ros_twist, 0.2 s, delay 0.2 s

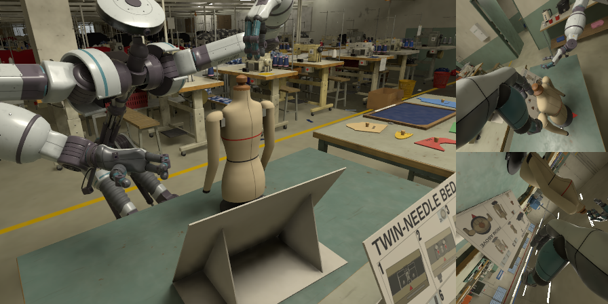R 601 -422 265, 91 -42 3, 42 91 0, 71, tips 22 12 153, 30 103 154, 6 103 154. L 654 49 515, 0 0 -100, -15 99 0, 70, tips 21 -13 153, 30 -103 155, 6 -104 154. Base. Camera 1141 -865 593, -52 77 -38, 84 54 -3

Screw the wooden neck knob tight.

right_twist: {linear: {x: 0.000, y: 0.000, z: 0.000}, angular: {x: 0.00, y: 0.00, z: 0.00}}
right_gripper: {position: 0.071}
right_thumb: {thumb_x: 0.000, thumb_y: 0.000, thumb_z: 0.000}
right_index: {index_x: 0.000, index_y: 0.000, index_z: 0.000}
right_middle: {middle_x: 0.000, middle_y: 0.000, middle_z: 0.000}
left_twist: {linear: {x: -0.005, y: 0.129, z: 0.021}, angular: {x: -0.01, y: 0.02, z: 0.74}}
left_gripper: {position: 0.071}
left_thumb: {thumb_x: 0.000, thumb_y: 0.000, thumb_z: 0.000}
left_index: {index_x: 0.000, index_y: 0.000, index_z: 0.000}
left_middle: {middle_x: 0.000, middle_y: 0.000, middle_z: 0.000}
cmd_vel: {linear: {x: 0.000, y: 0.000}, angular: {z: 0.00}}
